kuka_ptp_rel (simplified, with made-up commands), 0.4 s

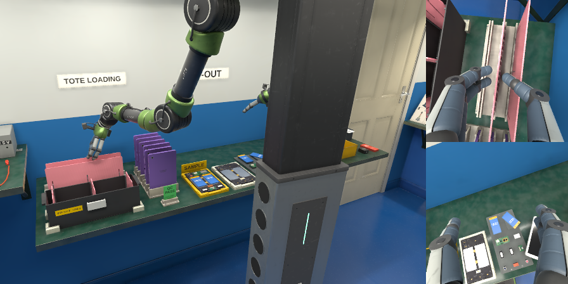R joints 15 -6 117 48 -79 73, 557 -242 1118, 65 -4 -76, -13 -99 -5, 126, tips 0 -75 146, 12 74 147, -12 74 147. L joints 30 19 69 -9 -46 151, 554 587 981, -14 45 -88, 99 15 -8, 17, tips 0 18 146, 12 -17 147, -12 -16 147. Torso joints 831. Base. Camera -760 558 1542, 86 -36 -37, -37 -93 3

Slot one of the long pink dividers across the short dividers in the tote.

R: PTP_REL {A1 -0.06, A2 0.08, A3 -0.15, A4 -0.04, A5 0.06, A6 0.01}
L: PTP_REL {A1 -0.13, A2 1.27, A3 -6.20, A4 -1.10, A5 4.79, A6 1.48}
L: GRIP(16.8)
